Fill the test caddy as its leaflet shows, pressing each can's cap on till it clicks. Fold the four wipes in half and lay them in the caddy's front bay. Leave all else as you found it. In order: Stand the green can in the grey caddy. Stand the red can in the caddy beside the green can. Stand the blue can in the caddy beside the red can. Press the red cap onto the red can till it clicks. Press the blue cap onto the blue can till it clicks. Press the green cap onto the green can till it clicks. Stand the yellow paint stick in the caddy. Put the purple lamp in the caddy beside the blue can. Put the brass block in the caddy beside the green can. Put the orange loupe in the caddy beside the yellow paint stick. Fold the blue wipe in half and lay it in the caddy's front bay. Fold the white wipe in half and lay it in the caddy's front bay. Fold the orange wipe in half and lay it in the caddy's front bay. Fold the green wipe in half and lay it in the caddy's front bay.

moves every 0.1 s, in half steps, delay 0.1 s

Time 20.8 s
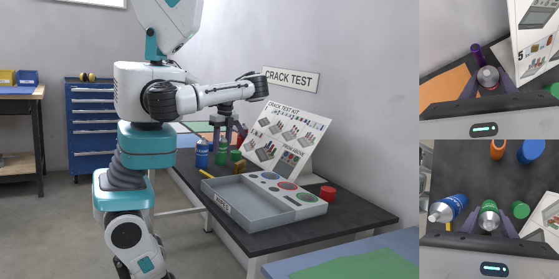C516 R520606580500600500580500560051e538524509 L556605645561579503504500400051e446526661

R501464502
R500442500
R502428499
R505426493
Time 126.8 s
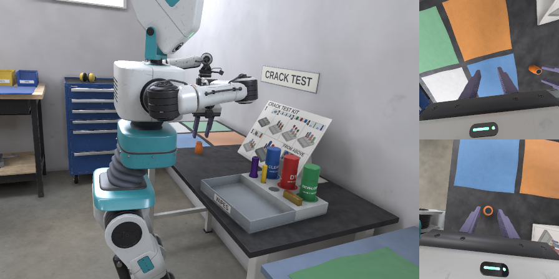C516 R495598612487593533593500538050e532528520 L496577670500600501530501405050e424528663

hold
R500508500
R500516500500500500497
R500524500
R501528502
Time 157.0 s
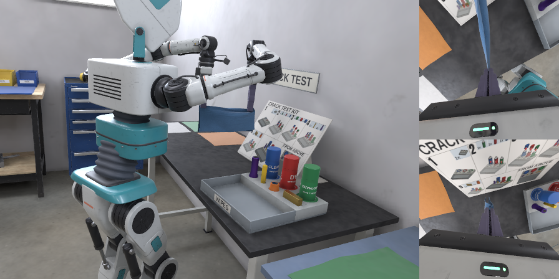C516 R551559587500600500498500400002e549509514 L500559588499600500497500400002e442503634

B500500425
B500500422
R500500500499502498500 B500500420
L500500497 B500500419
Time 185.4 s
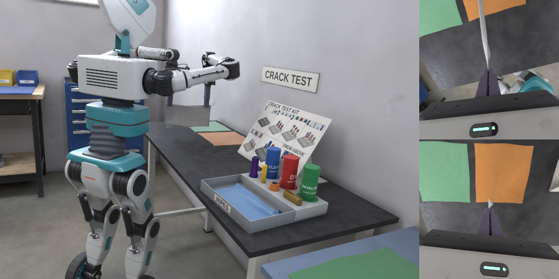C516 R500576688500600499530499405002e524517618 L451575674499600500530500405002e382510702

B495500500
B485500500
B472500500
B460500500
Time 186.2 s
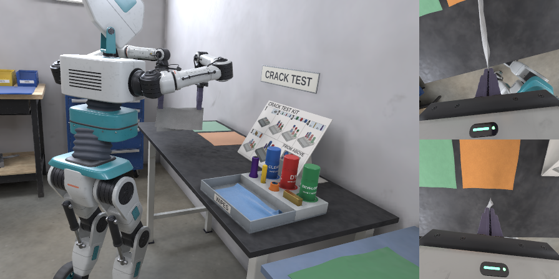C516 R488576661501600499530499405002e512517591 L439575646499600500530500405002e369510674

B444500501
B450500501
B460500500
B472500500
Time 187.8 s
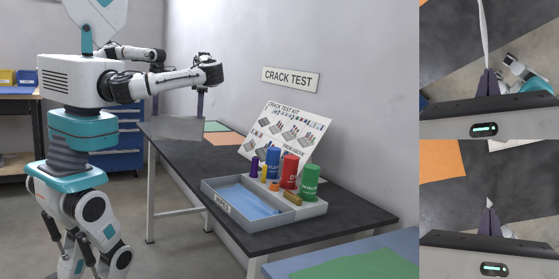C516 R496576606500600499504499400002e502518533 L445575605499600500505500400002e385510650

L502500499 B500500430
B500500426
B500500424
B500500422
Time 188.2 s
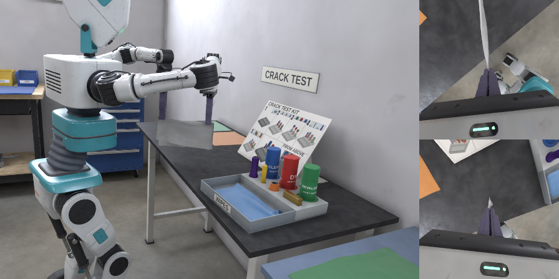C516 R505576577500600499482499402002e494518504 L455575587499600500482500402002e407510644

B500500420
B500500418
B500500418
B500500418
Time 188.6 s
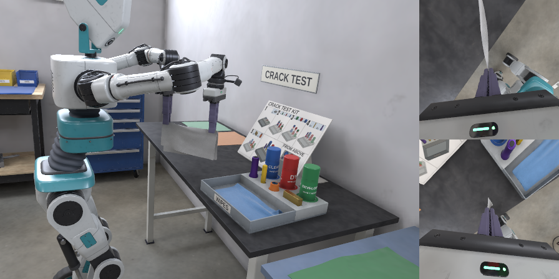C516 R507576543500600499458499409002e478518475 L461575565499600500459500409002e429510633

B500500419
B500500421
B500500424
B500500427
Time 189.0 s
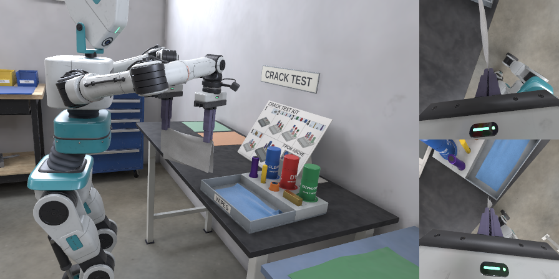C516 R501576510500600499437499422002e456518451 L462575543499600501438500422002e447510616

B500500430
B500500434
B500500439
B500500445
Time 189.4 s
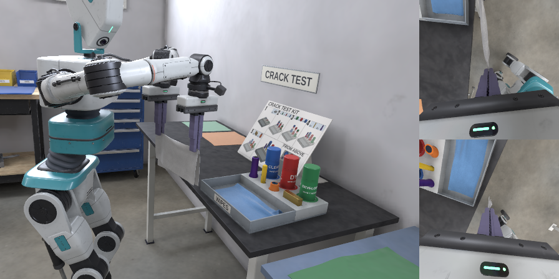C516 R490576485500600500423499437002e434518436 L458575525499600501423500436002e458510600

B500500451
B500500457
R501500502 B500500463
B500500470
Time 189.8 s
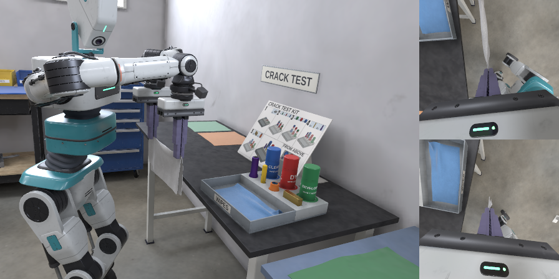C516 R480576469500600500415499448002e418518428 L454575513500600501415500447002e464510587

L500500503 B500500478
B500500485
R501500502 B500500492
B504500498
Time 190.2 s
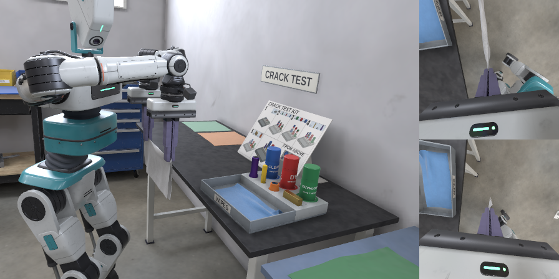C516 R476576464499600500412499452002e412518426 L451575509500600501412500452002e466510583

B515500501
R503500500 L503500500500500500500 B529500501
B542500500
R504502499501500502500 B552500500
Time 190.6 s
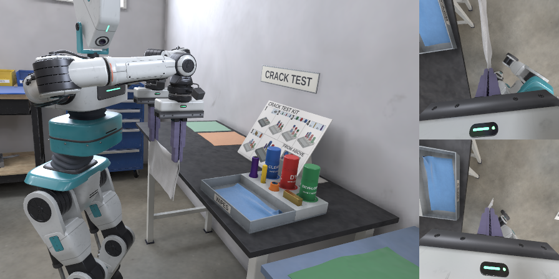C516 R487576462500600499412499452002e423518424 L463575507500600500413500451002e477510581

B557500501
B559500501
B557500500
B551500500
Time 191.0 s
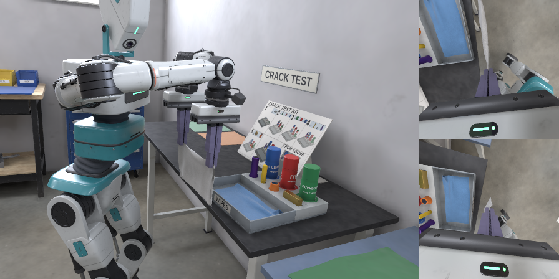C516 R512576457499600500412499452002e449518419 L488575502500600501413500451002e502510575

B541500500
B529500500
B516500500
hold
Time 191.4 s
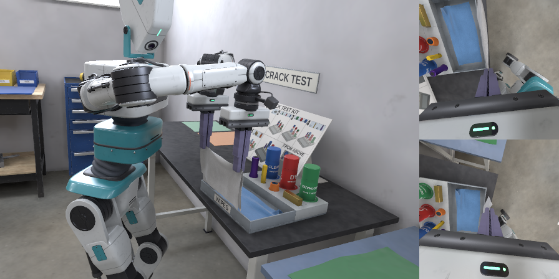C516 R526576454499600500412499452002e462518416 L502576499499600501413500451002e516510572

hold
hold
hold
hold
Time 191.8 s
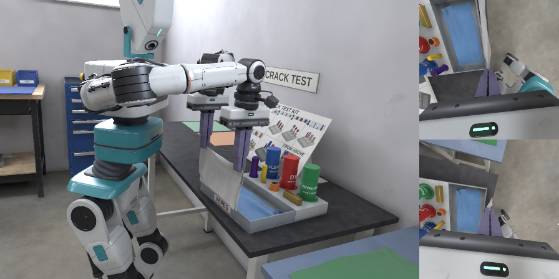C516 R526576454499600500412499452002e462518416 L501575499500600500413500451002e515510573

hold
hold
hold
hold
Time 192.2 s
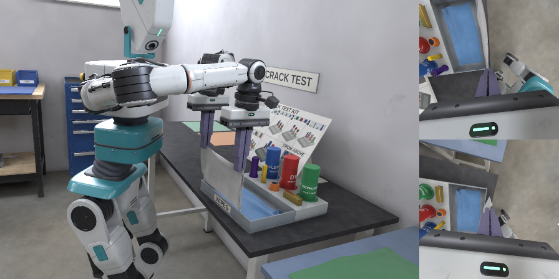C516 R526576454499600500412499452002e462518416 L501575499500600501413500451002e515510572

hold
hold
hold
hold
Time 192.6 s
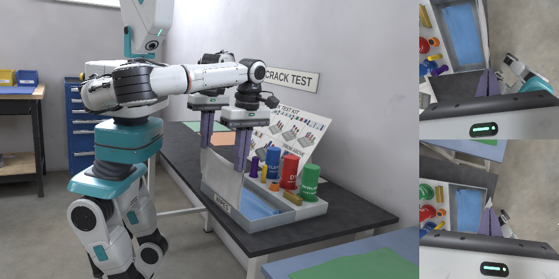C516 R526576454499600500412499452002e462518416 L501575499500600501413500451002e515510572

hold
hold
hold
hold
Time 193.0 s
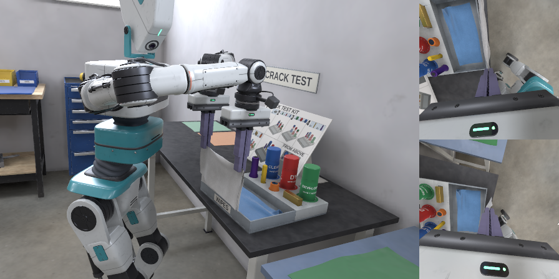C516 R526576454499600500412499452002e462518416 L501575499500600501413500451002e515510572

hold
hold
hold
R502508499 L500508497500502500500
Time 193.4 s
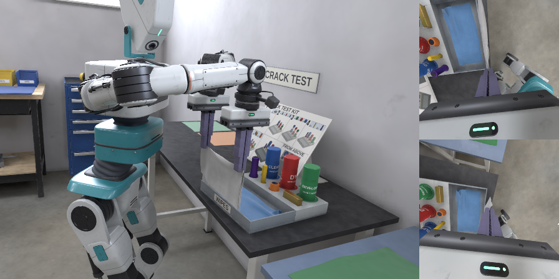C516 R526576454499600500412499452002e462518416 L501575499500600501413500451002e515510573

R502516499500502497500 L502518496
R502526496 L501528494499502498500
R501534494 L501536494
R502540493 L502540496500500500500
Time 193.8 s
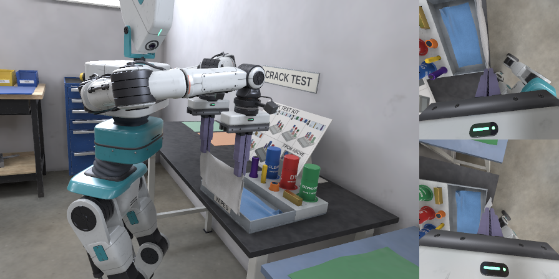C516 R526581453500600500412500452002e461520415 L502581498500600500412500452002e516513572

R505540496500498500500 L503540495
R510536500 L509536498
R517530505 L517530505
R524526511 L524524511
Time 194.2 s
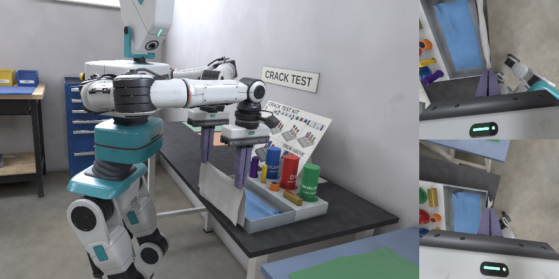C516 R528589453500600500412500452002e463523415 L504589498500600500412500452002e517517571

R531520516 L530520515
R535516518 L535516518
R535514518 L536516520
R536514520 L536516520
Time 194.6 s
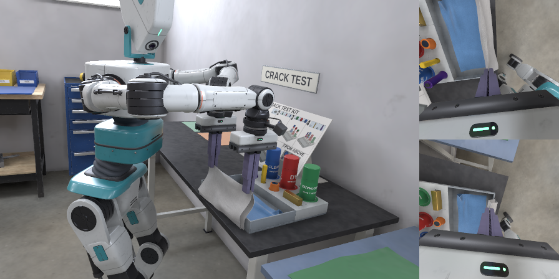C516 R535593457500600500412500452002e470525420 L511593502500600500412500452002e519519576

R538516519 L536514520
R538516519 L535514518
R535516518 L535516518
R532520518 L535520518
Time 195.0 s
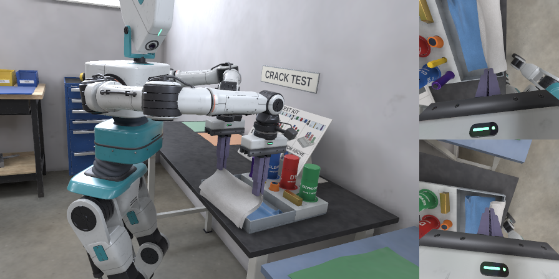C516 R543597461500600500412500452002e477526426 L519597506500600500412500452002e521522580

R531522516 L532524518
R531526516 L530526515
R528528516 L530528515
R527528515 L528528516
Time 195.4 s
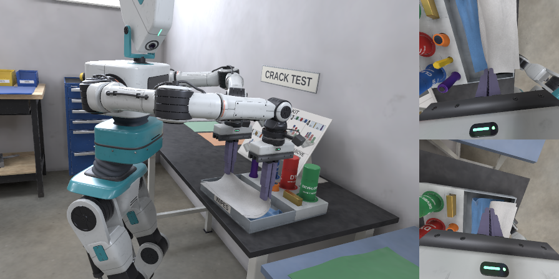C516 R550602465500600500412500452002e482529432 L526602509500600500412500452002e522525584

R528530513 L527530515
R528532513 L526532513
R526532513 L524532514
R521530511 L521528511
